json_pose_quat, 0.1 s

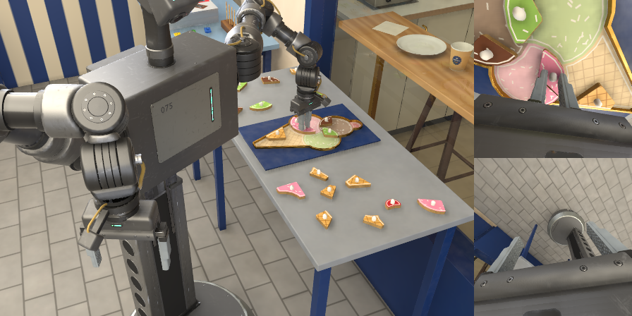R 410 -380 1285, 0 0 -100, -77 -64 0, 110. L 24 635 885, 0 0 -100, -16 -99 0, 20. Base. Camera 957 -664 1945, -56 56 -61, 72 69 -3
{"right": {"position": [0.410, -0.380, 1.285], "rotation": [0.001, 0.905, -0.426, 0.001], "gripper": 0.110}, "left": {"position": [0.024, 0.635, 0.885], "rotation": [0.002, 0.997, -0.079, 0.002], "gripper": 0.020}, "base": [0.000, 0.000, 0.000]}

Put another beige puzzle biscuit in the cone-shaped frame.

{"left": {"position": [0.024, 0.635, 0.893]}}
